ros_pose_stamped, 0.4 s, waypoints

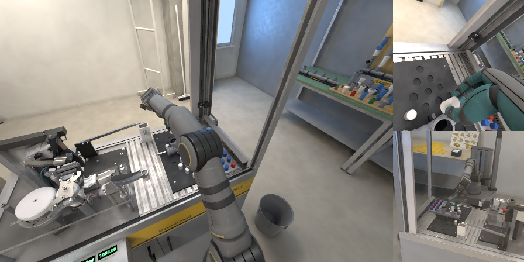R 602 -22 134, -6 11 -99, 43 -89 -12, 15, tips 13 26 104, 18 54 105, 3 53 105. Base. Camera 17 122 619, 69 -33 -65, -43 -90 0
pose: {position: {x: 0.6024, y: -0.0216, z: 0.1341}, orientation: {x: -0.973, y: -0.225, z: 0.017, w: 0.058}}
gripper: {position: 0.0146}
thumb: {thumb_x: 0.0128, thumb_y: 0.0261, thumb_z: 0.1041}
index: {index_x: 0.0180, index_y: 0.0537, index_z: 0.1047}
middle: {middle_x: 0.0033, middle_y: 0.0529, middle_z: 0.1049}
base: {forward: 0.0000, left: 0.0000, turn_left: 0.000}

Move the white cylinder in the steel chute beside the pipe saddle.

pose: {position: {x: 0.6128, y: -0.0309, z: 0.0451}, orientation: {x: -0.974, y: -0.215, z: 0.017, w: 0.074}}
gripper: {position: 0.0014}
thumb: {thumb_x: 0.0135, thumb_y: 0.0310, thumb_z: 0.1030}
index: {index_x: 0.0177, index_y: 0.0502, index_z: 0.1037}
middle: {middle_x: 0.0034, middle_y: 0.0516, middle_z: 0.1046}
base: {forward: 0.0002, left: -0.0003, turn_left: 0.000}
